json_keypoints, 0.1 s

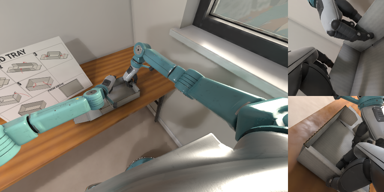R 576 -117 34, 5 -12 -99, -12 98 -13, 0, tips 15 36 125, 18 54 123, 7 45 59. L 611 1 47, 54 -2 -84, -67 59 -45, 56, tips 13 2 124, 15 -95 125, 6 -43 74. Base. Camera 152 -26 527, 53 -21 -82, -37 -93 0
{"right": {"points": [570.3, -102.1, 152.7, 577.1, -126.5, 35.0, 574.7, -106.8, 32.5], "thumb": [15.4, 36.4, 124.6], "index": [18.0, 54.4, 122.6], "middle": [6.9, 45.2, 58.7]}, "left": {"points": [546.8, 4.1, 148.0, 585.9, 23.6, 30.0, 637.0, -20.9, 63.9], "thumb": [12.6, 1.5, 124.3], "index": [14.7, -95.2, 125.4], "middle": [6.1, -43.4, 73.5]}, "base": [0.0, 0.0, 0.000]}

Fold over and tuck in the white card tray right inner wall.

{"right": {"points": [571.3, -103.0, 148.4, 576.6, -127.3, 30.6, 574.2, -107.6, 28.1], "thumb": [18.0, 63.9, 111.8], "index": [20.1, 39.0, 115.5], "middle": [6.7, 44.9, 62.3]}, "left": {"points": [549.9, 3.0, 180.6, 584.6, 25.3, 61.4, 638.2, -20.3, 93.6], "thumb": [14.3, 2.9, 124.3], "index": [15.0, -96.1, 125.4], "middle": [6.1, -43.4, 74.1]}, "base": [-0.1, 0.0, 0.000]}
